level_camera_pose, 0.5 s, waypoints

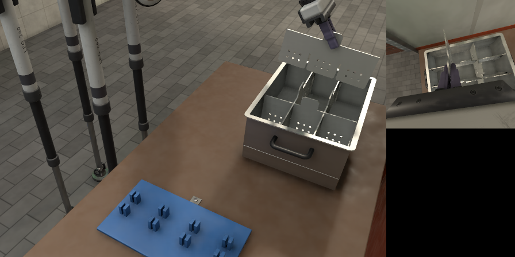R 359 406 841, 52 81 -28, -48 0 -88, 3. Base. Camera 688, 1 63 77, 100 -1 0
R590601460552581472452500412003 B500500500

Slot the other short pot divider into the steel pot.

R591603461552581472452501412000
